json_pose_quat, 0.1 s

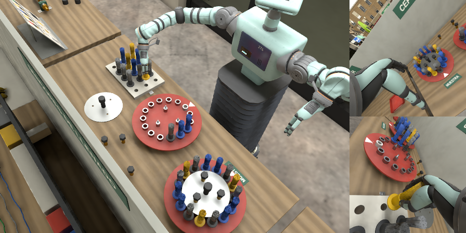R 455 -391 146, 0 0 -100, 65 76 0, 17, tips 13 26 104, 20 56 105, 5 56 105. L 360 420 460, 0 0 -100, -100 0 0, 81, tips 13 10 103, 18 -89 104, 3 -90 105. Base. Camera 1099 582 1291, -40 -44 -80, -78 63 4
{"right": {"position": [0.455, -0.391, 0.146], "rotation": [0.001, 0.345, 0.938, -0.002], "gripper": 0.017, "thumb": [0.013, 0.026, 0.104], "index": [0.020, 0.056, 0.105], "middle": [0.005, 0.056, 0.105]}, "left": {"position": [0.360, 0.420, 0.460], "rotation": [0.001, -0.707, 0.707, -0.001], "gripper": 0.081, "thumb": [0.013, 0.010, 0.103], "index": [0.018, -0.089, 0.104], "middle": [0.003, -0.090, 0.105]}, "base": [0.000, 0.000, 0.000]}

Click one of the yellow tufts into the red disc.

{"right": {"position": [0.467, -0.365, 0.166], "rotation": [0.000, 0.353, 0.936, -0.002], "gripper": 0.002, "thumb": [0.014, 0.043, 0.098], "index": [0.018, 0.047, 0.102], "middle": [0.005, 0.047, 0.102]}}
